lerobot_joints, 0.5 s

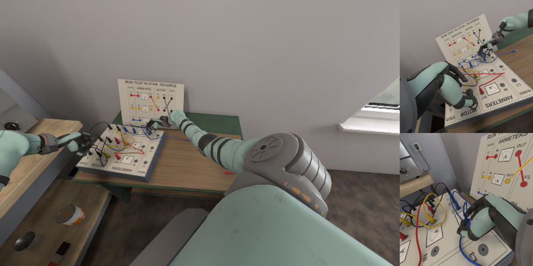R joints 41 20 12 40 92 -62 10, 634 -240 116, 9 86 -50, 98 -16 -10, 3, tips 14 27 91, 15 50 92, 5 36 62. L joints 64 23 -40 61 98 -75 17, 584 3 239, -26 -27 -93, -72 69 0, 11, tips 14 -22 90, 14 -57 92, 6 -36 62. Torso joints 297. Base. Head -46 46. Camera 87 -59 698, 42 -50 -75, -72 -69 5
{"right_j1.pos": 40.9, "right_j2.pos": 19.5, "right_j3.pos": 11.8, "right_j4.pos": 40.1, "right_j5.pos": 91.8, "right_j6.pos": -62.3, "right_j7.pos": 10.5, "right_grip.pos": 4, "right_thumb_x.pos": 14.4, "right_thumb_y.pos": 27.3, "right_thumb_z.pos": 90.7, "right_index_x.pos": 15.1, "right_index_y.pos": 50.3, "right_index_z.pos": 92.3, "right_middle_x.pos": 5.1, "right_middle_y.pos": 36.3, "right_middle_z.pos": 62.2, "left_j1.pos": 64.0, "left_j2.pos": 22.7, "left_j3.pos": -39.7, "left_j4.pos": 60.9, "left_j5.pos": 98.1, "left_j6.pos": -74.7, "left_j7.pos": 17.3, "left_grip.pos": 14, "left_thumb_x.pos": 14.1, "left_thumb_y.pos": -22.5, "left_thumb_z.pos": 90.3, "left_index_x.pos": 14.3, "left_index_y.pos": -56.5, "left_index_z.pos": 91.5, "left_middle_x.pos": 5.5, "left_middle_y.pos": -36.5, "left_middle_z.pos": 62.5, "t1.pos": 297.3, "forward.pos": 0.0, "left.pos": 0.0, "turn_left.pos": 0.0, "pan.pos": -46.4, "tilt.pos": 46.0}

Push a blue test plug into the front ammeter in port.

{"right_j1.pos": 41.2, "right_j2.pos": 19.5, "right_j3.pos": 12.2, "right_j4.pos": 38.9, "right_j5.pos": 92.1, "right_j6.pos": -62.2, "right_j7.pos": 9.3, "right_grip.pos": 1, "right_thumb_x.pos": 15.0, "right_thumb_y.pos": 31.8, "right_thumb_z.pos": 88.6, "right_index_x.pos": 16.0, "right_index_y.pos": 43.3, "right_index_z.pos": 89.6, "right_middle_x.pos": 5.1, "right_middle_y.pos": 36.4, "right_middle_z.pos": 61.3, "left_j1.pos": 64.0, "left_j2.pos": 22.6, "left_j3.pos": -39.7, "left_j4.pos": 60.9, "left_j5.pos": 98.1, "left_j6.pos": -74.7, "left_j7.pos": 17.2, "left_grip.pos": 14, "left_thumb_x.pos": 14.5, "left_thumb_y.pos": -22.1, "left_thumb_z.pos": 90.0, "left_index_x.pos": 13.9, "left_index_y.pos": -56.4, "left_index_z.pos": 91.5, "left_middle_x.pos": 5.5, "left_middle_y.pos": -36.5, "left_middle_z.pos": 62.6, "t1.pos": 297.3, "forward.pos": -0.1, "left.pos": -0.1, "turn_left.pos": 0.0, "pan.pos": -46.3, "tilt.pos": 45.9}
